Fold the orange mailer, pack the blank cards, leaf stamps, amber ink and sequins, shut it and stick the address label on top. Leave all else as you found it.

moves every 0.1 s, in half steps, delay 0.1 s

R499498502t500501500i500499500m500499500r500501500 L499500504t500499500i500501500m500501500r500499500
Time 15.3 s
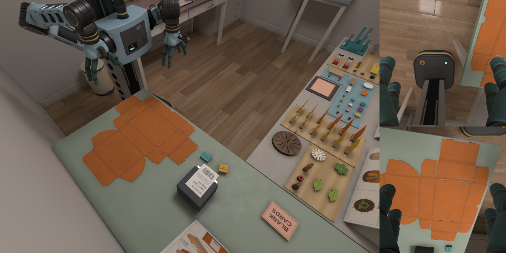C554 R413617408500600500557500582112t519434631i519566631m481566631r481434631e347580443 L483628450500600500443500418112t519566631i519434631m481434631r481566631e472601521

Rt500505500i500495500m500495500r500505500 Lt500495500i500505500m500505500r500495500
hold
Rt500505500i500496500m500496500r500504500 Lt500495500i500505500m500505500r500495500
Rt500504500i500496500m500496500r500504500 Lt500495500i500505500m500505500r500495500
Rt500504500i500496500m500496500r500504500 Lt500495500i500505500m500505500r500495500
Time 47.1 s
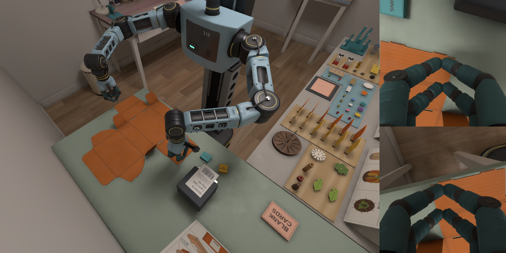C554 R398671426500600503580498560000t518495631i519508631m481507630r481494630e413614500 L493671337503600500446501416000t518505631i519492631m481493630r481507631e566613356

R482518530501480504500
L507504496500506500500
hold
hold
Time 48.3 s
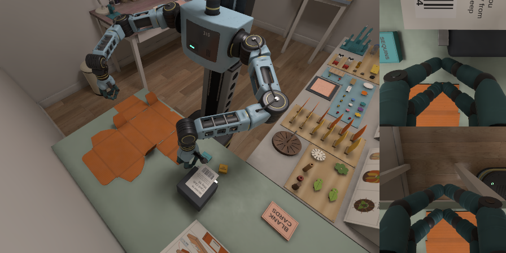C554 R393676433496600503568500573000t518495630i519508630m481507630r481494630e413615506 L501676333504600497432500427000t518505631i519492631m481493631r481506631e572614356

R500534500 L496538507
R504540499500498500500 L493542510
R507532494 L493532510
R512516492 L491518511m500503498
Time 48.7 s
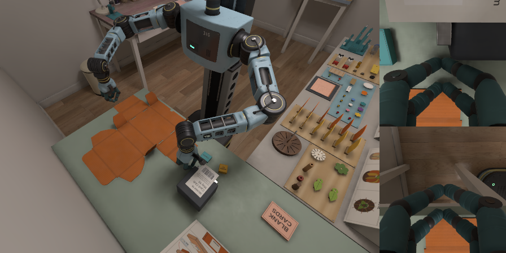C554 R393681433496600504568500573000t518495630i519508630m481507630r481494630e413616505 L499681334504600497432500427000t518505631i519492631m481493631r481506631e571615356

R514506490 L491508513
R514500492 L489500514
R512498492 L491496511
R509492495 L494490508
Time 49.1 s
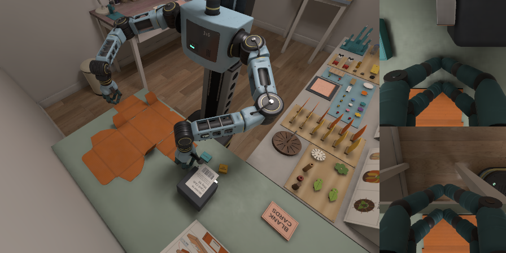C554 R394683431496600504568500574000t518495630i519508630m481507630r481494630e414617504 L498683335504600497432500427000t518505631i519492631m481493630r481506631e570617356

R508484493 L494482508e493490498
R510474493 L492472509e495484497
R512466490 L491464511
R519456486 L484456517
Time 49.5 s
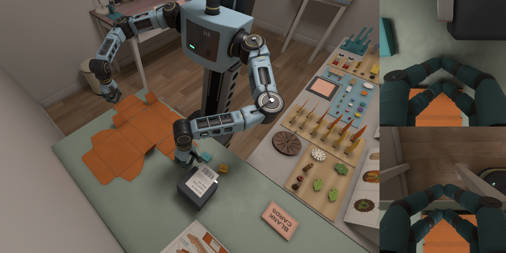C554 R395680431495600504568500573000t518495630i519508630m481507630r481494630e414617503 L498680336504600496432500426000t518505631i519492631m481493630r481506630e569615356

R523450481 L480450523
R531448472 L471448529
R538452466 L465452535r500497499
R543462462 L459462539
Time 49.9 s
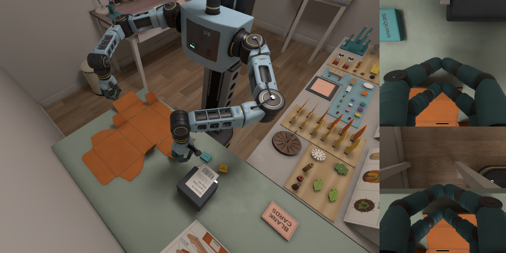C554 R398671428495600504568501573000t518495630i519508630m481506630r481493630e413614502 L494671339504600496432499426000t518505631i519492631m481493630r481506630e568612355

R541474463 L461474537
R531486472 L472486527r500497499
hold
hold
